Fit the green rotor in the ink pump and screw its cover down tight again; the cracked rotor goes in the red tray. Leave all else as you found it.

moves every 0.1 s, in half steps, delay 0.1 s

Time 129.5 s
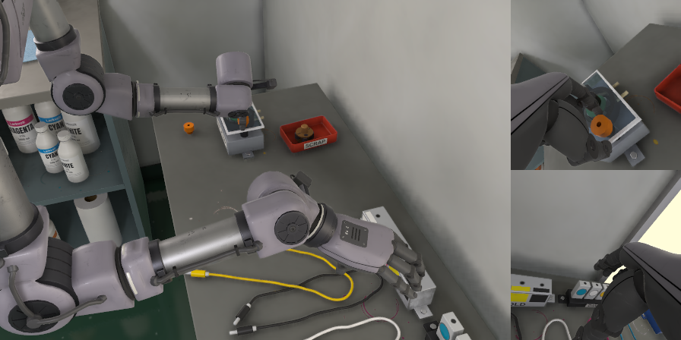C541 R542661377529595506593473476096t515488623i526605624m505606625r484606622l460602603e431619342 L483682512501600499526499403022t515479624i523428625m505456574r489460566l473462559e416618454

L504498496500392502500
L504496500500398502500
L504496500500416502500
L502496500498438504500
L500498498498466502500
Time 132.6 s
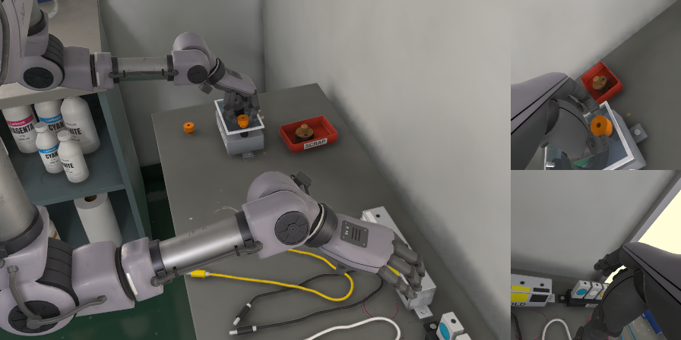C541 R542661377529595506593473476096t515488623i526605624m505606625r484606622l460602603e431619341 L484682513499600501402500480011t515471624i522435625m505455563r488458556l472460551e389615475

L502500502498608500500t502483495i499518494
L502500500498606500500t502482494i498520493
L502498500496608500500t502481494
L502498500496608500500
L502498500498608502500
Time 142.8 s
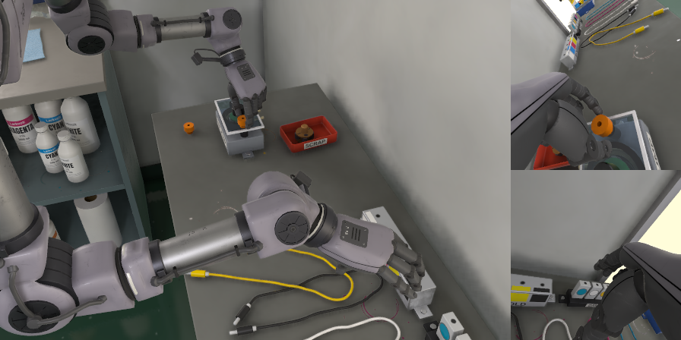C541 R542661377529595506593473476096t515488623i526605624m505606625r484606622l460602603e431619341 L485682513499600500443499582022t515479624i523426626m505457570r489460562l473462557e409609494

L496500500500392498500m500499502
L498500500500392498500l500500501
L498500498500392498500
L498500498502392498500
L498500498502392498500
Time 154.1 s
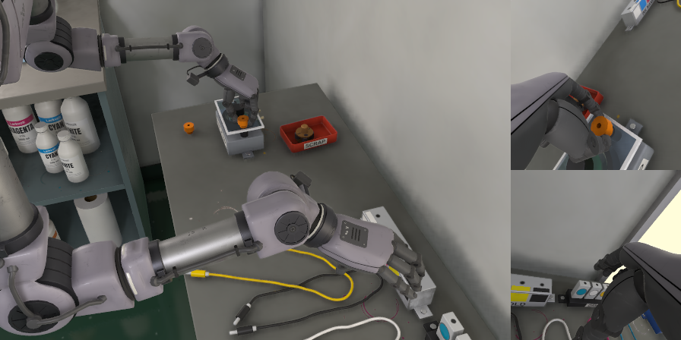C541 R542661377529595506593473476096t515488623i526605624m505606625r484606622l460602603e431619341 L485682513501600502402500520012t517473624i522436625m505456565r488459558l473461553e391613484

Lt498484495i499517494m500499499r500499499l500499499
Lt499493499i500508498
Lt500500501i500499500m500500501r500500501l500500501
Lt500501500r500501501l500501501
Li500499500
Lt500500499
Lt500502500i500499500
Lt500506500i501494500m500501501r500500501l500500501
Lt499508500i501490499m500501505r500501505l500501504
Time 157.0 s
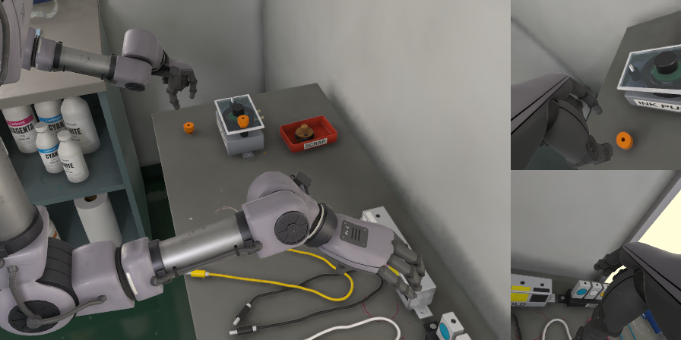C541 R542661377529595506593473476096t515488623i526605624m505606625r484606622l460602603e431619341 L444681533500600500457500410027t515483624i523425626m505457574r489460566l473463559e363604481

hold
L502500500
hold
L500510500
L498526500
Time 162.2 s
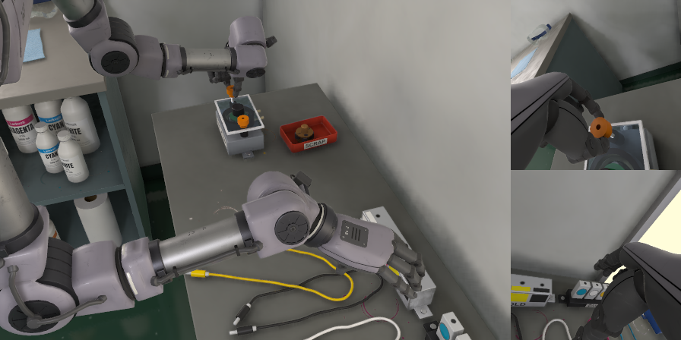C541 R542661377529595506593473476096t515488623i526605624m505606625r484606622l460602603e431619341 L475678541500600500566500425013t514474624i522437625m505455562r488457556l472460551e425613478

L500510500
L502510500t505484496
L500510500
L500510500
L500510500
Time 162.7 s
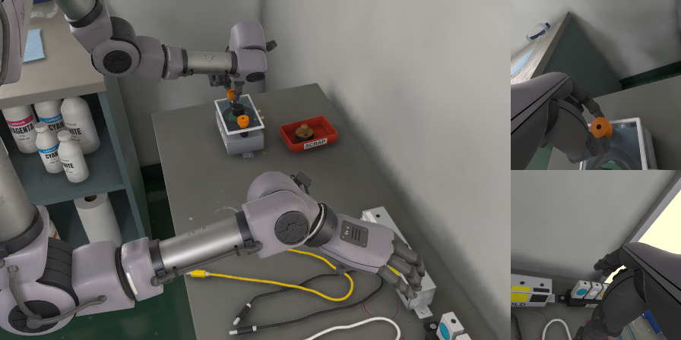C541 R542661377529595506593473476096t515488623i526605624m505606625r484606622l460602603e431619341 L475681541500600500566500425013t515474624i522437625m505455562r488457556l472460551e426613478

L500508500
hold
L500500500
hold
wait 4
L502500502500522500500
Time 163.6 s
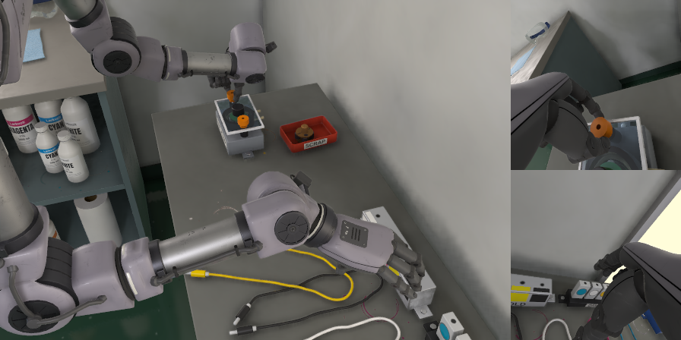C541 R542661377529595506593473476096t515488623i526605624m505606625r484606622l460602603e431619341 L475682541500600500566500425013t515475624i522438625m505455562r488457556l472460551e426613478

L502502504500548500500
L502502504500576500500
L502502504500596500500
L502502504500608498500
L502502504500608498500
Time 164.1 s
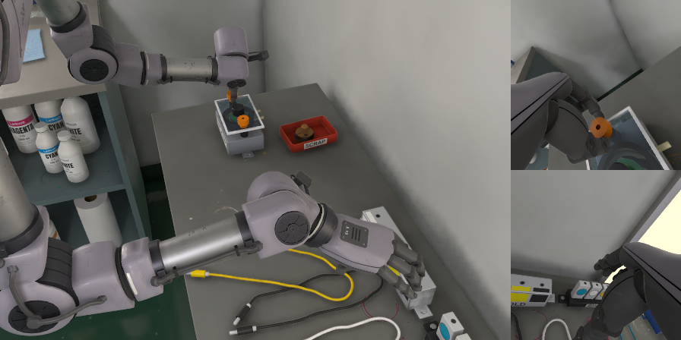C541 R542661377529595506593473476096t515488623i526605624m505606625r484606622l460602603e431619341 L475682541499600500521500402013t515475624i522438625m505455562r488457556l472460551e412616476

L504502502500608498500
L504502502500608500500
L504502500498604498500t503483496i499513496
L504502500498602498500
L504502500500598498500
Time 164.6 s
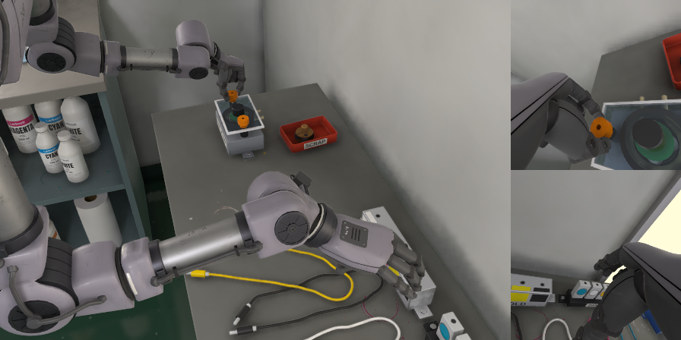C541 R542661377529595506593473476096t515488623i526605624m505606625r484606622l460602603e431619341 L476682542499600500431499428014t515475624i522438625m505455562r488457556l472460551e391612485

L502502500500592498500
L502502500498592500500
L502502498498592500500
L502502498498594500500
L500504498498600500500t501483495
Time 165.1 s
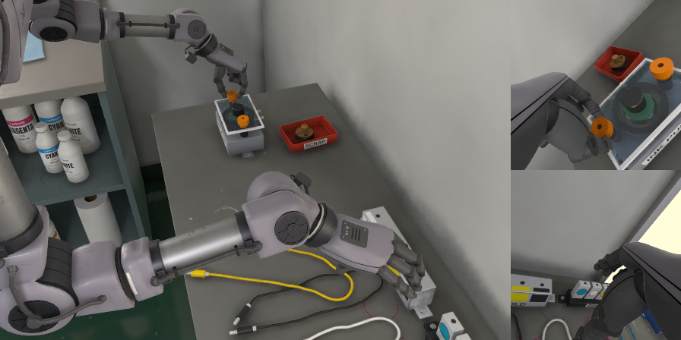C541 R542661377529595506593473476096t515488623i526605624m505606625r484606622l460602603e431619341 L477682542499600501400499504014t516475624i522438625m505455562r488457556l472460551e391604502

L500502498498606500500
L500502498498606500500
L500502496498602500500t500485496i499516494
L500502496498580500500
L500502496500552502500
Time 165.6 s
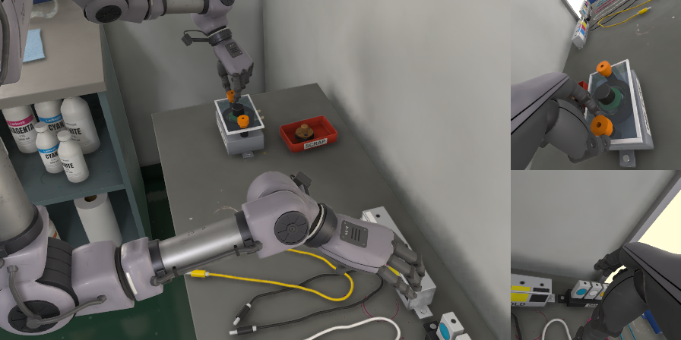C541 R542661377529595506593473476096t515488623i526605624m505606625r484606622l460602603e431619342 L477682541500600501442500582012t516473624i522436626m505455562r488457556l472460551e420598508

L500500498500538502500
L500500496500528502500e596442505
L500498496500516502500
hold
hold
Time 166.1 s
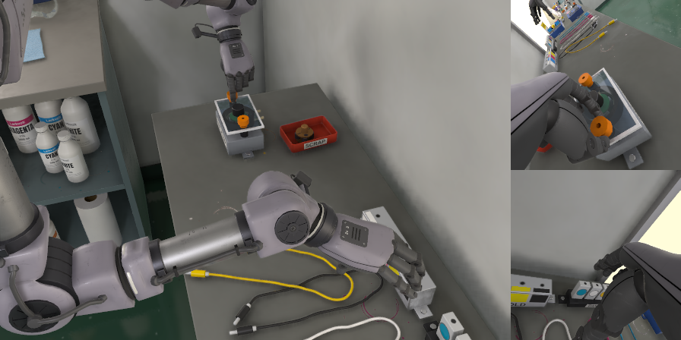C541 R542661377529595506593473476096t515488623i526605624m505606625r484606622l460602603e431619342 L477682540500600500471500596013t515473624i522436625m505455562r488457556l472460551e442587509

hold
hold
L500502500500498500500t502488497i499512496
Lt501495499i500505499e488508500
L500502500500496500500t500501500i500499500e476518497
L502502502500490500500e462524497
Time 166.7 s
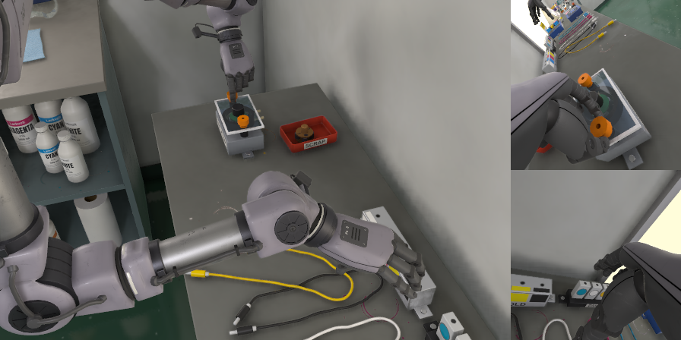C541 R542661377529595506593473476096t515488623i526605624m505606625r484606622l460602603e431619341 L477682540499600500471500596013t514474624i522436625m505455562r488457556l472460551e441588509

L500502502500474500500t500501500i500499500e428542497
L498502502500458500500t500501500
L496500504502430500500t500503500i500498500
L498500504502406498500t501505500i501493500m500501503r500501502l500501502
L494500502500396498500t501503500i501493499m500501506r500502506l501502505
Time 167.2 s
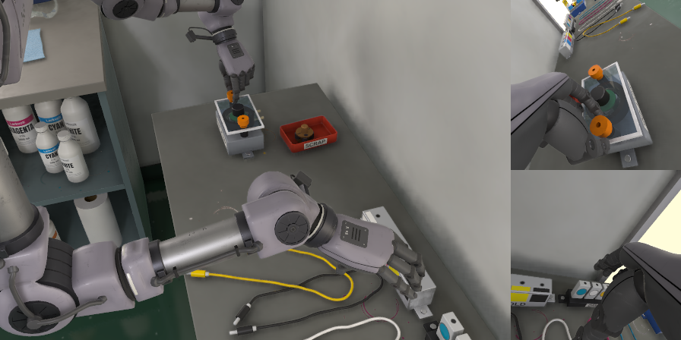C541 R542661377529595506593473476096t515488623i526605624m505606625r484606622l460602603e431619341 L477682541498600501442498581017t514476624i522433626m505455562r488457556l472460551e420598508

L496500500500392498500i501495500r500503507l501502506
L498498500500396496500i500499500m500500506r500502506l500501505
L498498498502404496500m500500506r500501504l500500504
L498498500502410496500r500500503
L500498500502412496500m500500503
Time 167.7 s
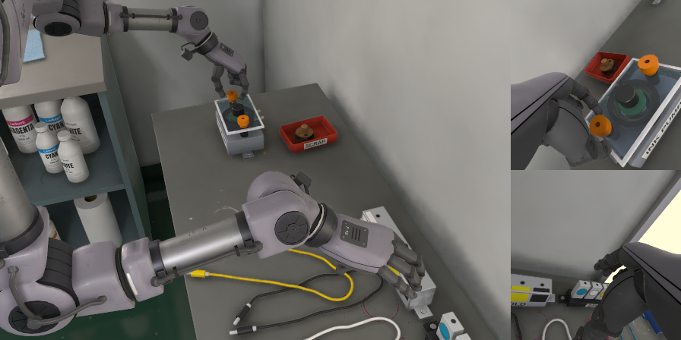C541 R542661377529596506593473476096t515488623i526605624m505606625r484606622l460602603e431619341 L476682541498600500400498502022t515479624i523427625m505456571r489460564l473462558e391604502

L500498500502410498500
L500500498502408500500
L500500498502404500500
L498500498504398500500
L498500500504394500500
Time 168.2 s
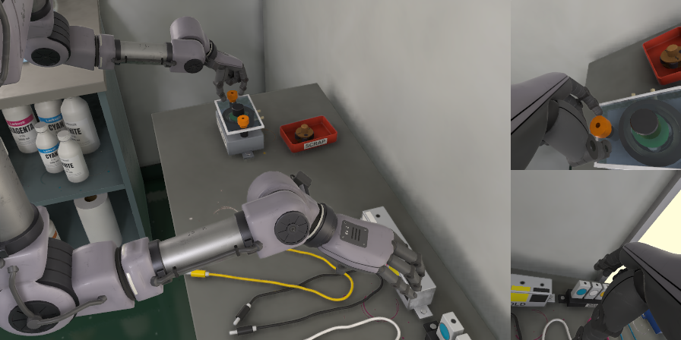C541 R542661377529595506593473476096t515488623i526605624m505606625r484606622l460602603e431619341 L476682541499600498431498428022t515479624i523427625m505456574r489460566l473462559e390612486

L500500498504390500500
L502500498502388502500
L502500498502386502500
L502498498502386502500
L502498498502402504500
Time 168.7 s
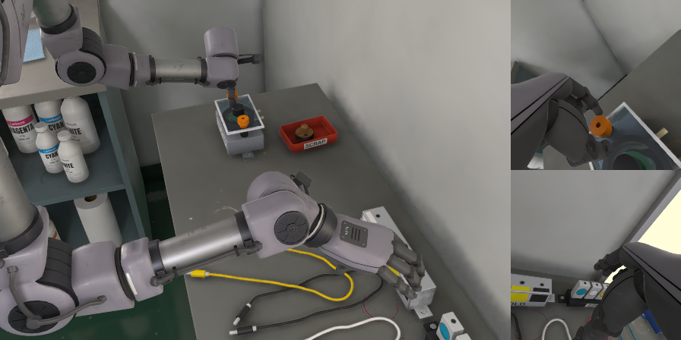C541 R542661377529595506593473476096t515488623i526605624m505606625r484606622l460602603e431619342 L475682540501600499524499403022t515479624i523427625m505456574r489460566l473462559e411616476

L502498498500424504500
L502498500500450502500
L500498500500478502500
L500500500500494502500
hold
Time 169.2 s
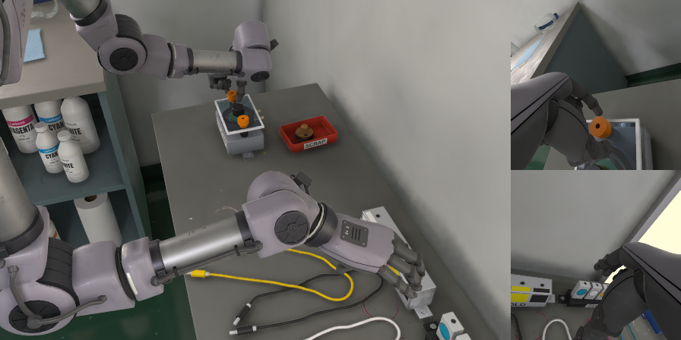C541 R542661377529595506593473476096t515488623i526605624m505606625r484606622l460602603e431619342 L476682540500600500574500433022t515479624i523427625m505456574r489460566l473462559e429612478

L500500500
Lt501498500i500503500
Lt500496500i499504500
L500500500500502500500i499504500
Lt500497500i500504500
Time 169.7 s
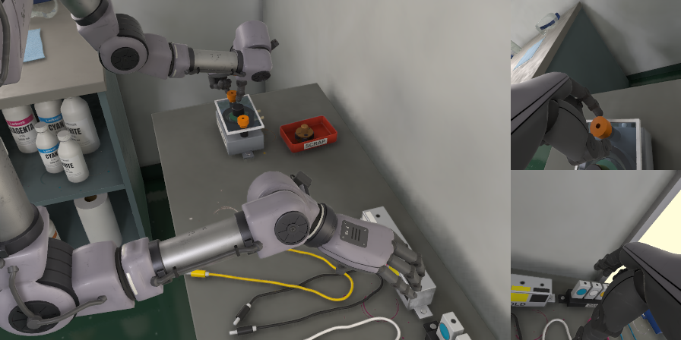C541 R542661377529595506593473476096t515488623i526605624m505606625r484606622l460602603e431619341 L476682540500600500574500433018t515477624i522431625m505456574r489460566l473462559e430612478

L500500500500504500500t500497500i500504500
L500500500500508500500
L498500500500520500500t500497500i500501500
L500500500500538500500t500495499i499507498m500500499
L498502502500562500500t501487497i499515495m500500497r500500497l500500498
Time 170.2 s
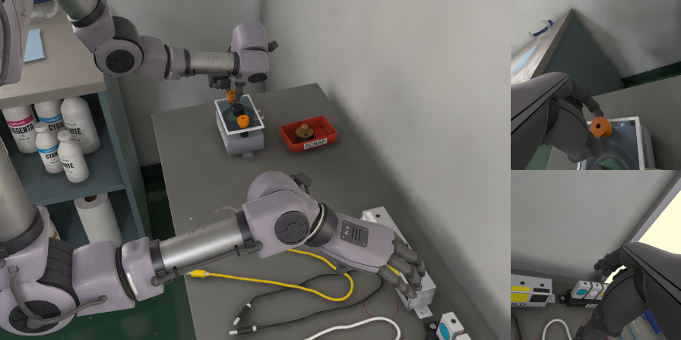C541 R542661377529595506593473476096t515488623i526605624m505606625r484606622l460602603e431619341 L476682540500600500569500427014t515474624i522433626m505456574r489460566l473462559e427613478

L498502502500588500500t501481494i498521492
L496500502500604500500m500500497r500500497l500500497
L496500502498610500500t502480494m500500497r500500497
L496500504498612500500t502481494m500500497l500500498
L496500504500612498500m500500497r500500497l500500498
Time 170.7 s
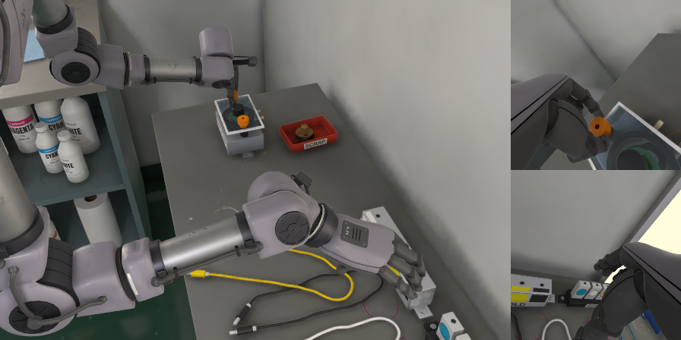C541 R542661377529595506593473476096t515488623i526605624m505606625r484606622l460602603e431619341 L476682541499600500487499401011t515472624i522436625m505456569r489460561l473462556e405616477

L498500504500608498500m500500497r500499497l500500498
L498500506498606498500
L498500506498602500500m500500497r500499498l500499498
L498500506500596500500
L500500506500590500500m500499497r500499498l500499498
